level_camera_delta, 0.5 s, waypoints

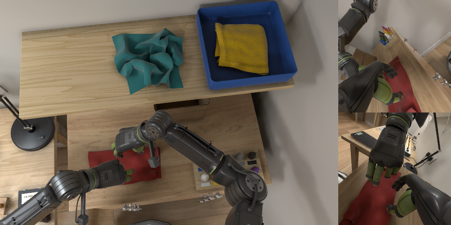R -120 994 191, 1 99 -12, -100 0 -5, 46, tips 15 16 125, 23 78 125, 6 77 125, -10 40 66, -21 39 60. L -160 993 111, -3 98 20, -98 1 -20, 46, tips 15 -16 125, 24 -77 126, 7 -78 125, -10 -40 66, -21 -39 59. Base. Camera 1044, 1 95 32, 100 -1 0

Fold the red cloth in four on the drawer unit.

R475507497502489500501t500500499i500500500m500500500r500500500l501500499 L523506504500505500499t500500500i500500500m500500500l500500500 B500500500
